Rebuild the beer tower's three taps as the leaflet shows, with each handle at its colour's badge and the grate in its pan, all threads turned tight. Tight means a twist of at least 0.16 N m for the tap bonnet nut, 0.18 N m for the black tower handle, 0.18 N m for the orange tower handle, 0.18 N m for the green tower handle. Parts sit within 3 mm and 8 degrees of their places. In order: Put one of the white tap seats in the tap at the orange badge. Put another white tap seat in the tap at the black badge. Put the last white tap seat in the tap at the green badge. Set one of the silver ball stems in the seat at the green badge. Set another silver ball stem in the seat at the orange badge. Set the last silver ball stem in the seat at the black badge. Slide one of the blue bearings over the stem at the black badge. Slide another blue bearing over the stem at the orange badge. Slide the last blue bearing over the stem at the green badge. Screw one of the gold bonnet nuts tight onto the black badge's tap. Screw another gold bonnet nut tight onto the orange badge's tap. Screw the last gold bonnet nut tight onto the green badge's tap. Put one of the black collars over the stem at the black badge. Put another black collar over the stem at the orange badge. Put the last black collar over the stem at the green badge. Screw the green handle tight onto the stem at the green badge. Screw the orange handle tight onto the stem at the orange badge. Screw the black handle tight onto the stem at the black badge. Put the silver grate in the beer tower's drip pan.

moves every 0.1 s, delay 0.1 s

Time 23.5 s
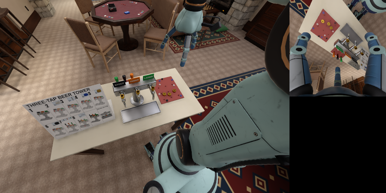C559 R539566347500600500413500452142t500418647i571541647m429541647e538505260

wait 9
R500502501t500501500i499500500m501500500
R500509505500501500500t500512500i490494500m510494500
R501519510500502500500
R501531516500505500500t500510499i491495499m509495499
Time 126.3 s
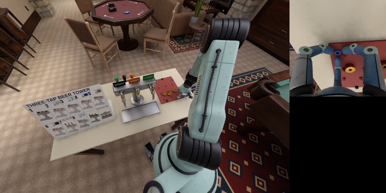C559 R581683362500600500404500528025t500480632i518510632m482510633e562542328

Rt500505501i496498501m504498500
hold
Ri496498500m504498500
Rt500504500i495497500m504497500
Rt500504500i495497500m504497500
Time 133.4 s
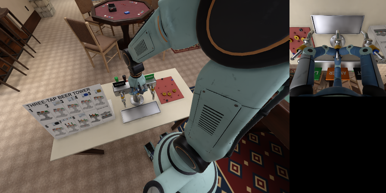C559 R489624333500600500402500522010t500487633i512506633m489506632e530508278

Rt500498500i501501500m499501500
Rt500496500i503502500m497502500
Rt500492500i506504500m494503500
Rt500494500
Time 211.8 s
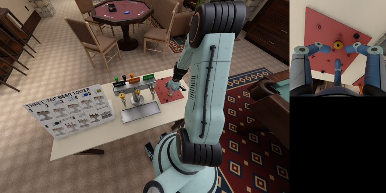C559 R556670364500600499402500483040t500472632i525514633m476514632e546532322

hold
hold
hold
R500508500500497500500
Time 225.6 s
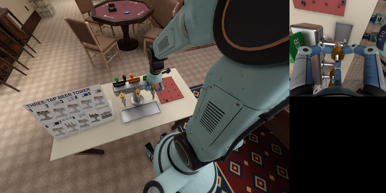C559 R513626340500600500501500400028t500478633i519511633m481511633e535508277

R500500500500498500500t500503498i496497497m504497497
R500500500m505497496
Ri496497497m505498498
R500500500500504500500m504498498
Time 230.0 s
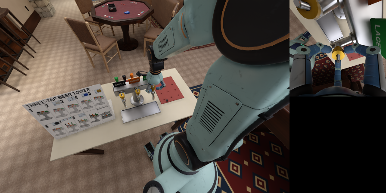C559 R513626340500600500554500584035t500474633i522512632m478513633e535508277

R500500500500444500500
R500500500500444500500
R500500500500445500500
R500500500500445500500
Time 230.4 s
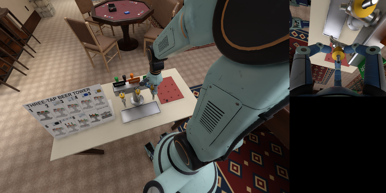C559 R513626340500600500475500597035t500474633i522512632m478513633e535508277

R500500500500445500500
R500500500500445500500
R500500500500445500500
R500500500500444500500
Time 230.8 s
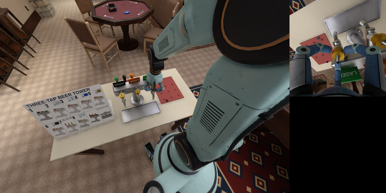C559 R513626340500600500412500547035t500474633i522512632m478513633e535508277

R500500501500445500500
R500500501500445499500
R500500500501445499500
R500500499500444500500
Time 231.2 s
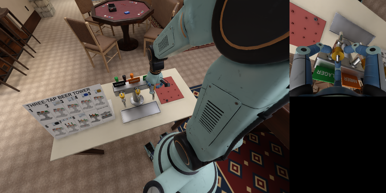C559 R513626340500600500406500467035t500474633i522512632m478513633e535508277

R500500499500444500500
R500500500500444500500t500506500i496498501m505497500
R500500500500444500500
R500500500500449500500m505497500
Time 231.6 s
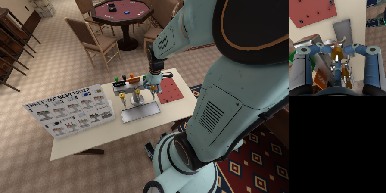C559 R513626340500600500462500407033t500476633i521512632m479513633e535508277

R500500500500468500500t500498499i495497499m500500499
Rt500499499i499499499m502499499
R500500500500498500500t500502498i497498498m504498497
Rt500505498i495497497m507496497
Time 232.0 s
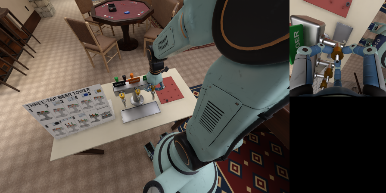C559 R513626340500600500511500401028t500477633i518510633m480511633e535508277

hold
R500500500500504500500
R500500500500523500500m506497497
R500500500500544500500
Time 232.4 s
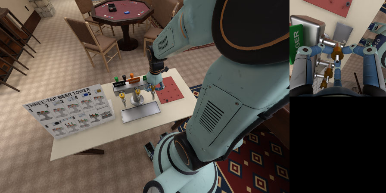C559 R513626340500600500509500400026t500478632i518510633m482510633e535508277

R500500500500554500500i495498497m505496497
R501500500500555500500t500504498i494497496m506495496
R501500500500555500500t500505498i493497496
R500500500500556500500m507494495
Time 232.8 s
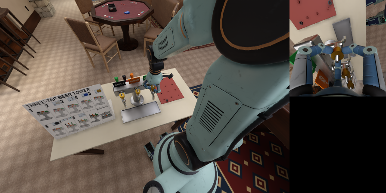C559 R513626340500600500440500420026t500478632i518509632m482511633e535508277

R501500500500556500500
R501500500500556500500i493497496
R501500500500556500500
R501500500500555500500
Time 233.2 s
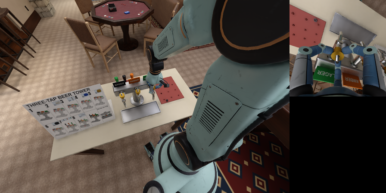C559 R513626340500600500400500491025t500479632i517510632m482511633e535508277

R501500500500555501500
R501500500500556501500
R501500499499555500500
R501500499499556500500
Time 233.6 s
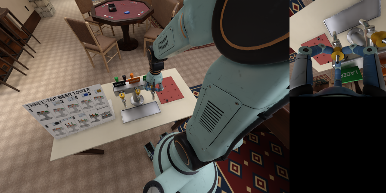C559 R513627340500600500426500567025t500479632i518510632m482511633e535508277

R501500499500556500500
R501500499500555500500
R501500499500555500500m506493496
R501500499500556500500
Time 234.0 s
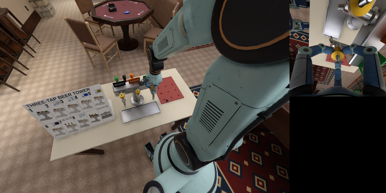C559 R513627340500600500499500600025t500479632i518510632m482511632e535508278

R501500499500555500500
R501500499500556501500
R501500499500557500500
R500500499500555500500
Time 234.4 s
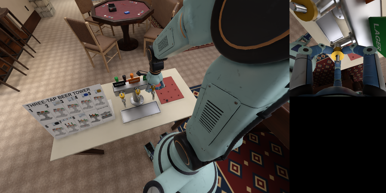C559 R513627340500600500574500567025t500479632i518510632m482510632e535508278

R500500499500555500500
R500500499500556500500
R500500499500555500500
R500500499500556500500t500503498i494498497m504495497
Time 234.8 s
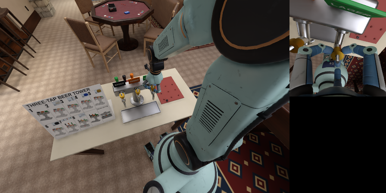C559 R513627340500600500600500491025t500479633i518509632m482510632e535508278

R500500499500556500500t500501499i498499499m502498499
R500500500500547499500t500499500i501501500m499501500
R500500500500509499500t500497500i503502500m497502500
R500500500500468500500t500497500i503502500m497502500
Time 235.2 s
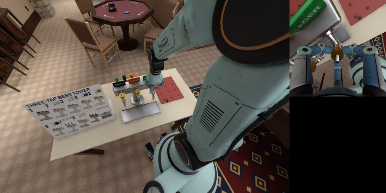C559 R513627340500600500564500423027t500477633i519509632m482510633e535508277

R500500500500449500500
R500500500500444500500i502501500m498501500
R500500500500444500500i501501500
R500500500500444500500
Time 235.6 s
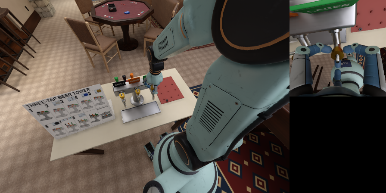C559 R513627340500600500597500474034t500474633i521511633m479512633e535508277

R500500500500444500500i500501500
R500500500500444500500
R500500500500444500500
R500500500500445500500
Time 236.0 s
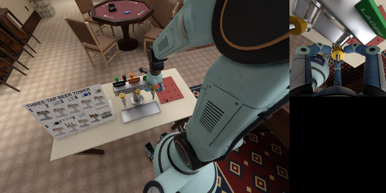C559 R513627340500600500583500555035t500474633i522512633m478512633e535508277

R500500500500445500500
R500500500500445500500
R500500500500445500500
R500500500500444500500t500505500i496498500m505498500
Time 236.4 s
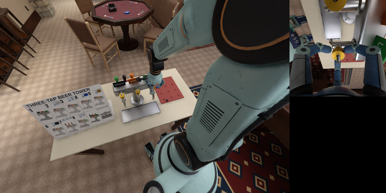C559 R513627340500600500516500599035t500474633i522512633m478512633e535508277

R500500500500444500500
R500500500500448500500t500505500i496498500m505498500
R500500500500468500500t500504500i501500500m500500499
Rt500498500i499499499m501499499
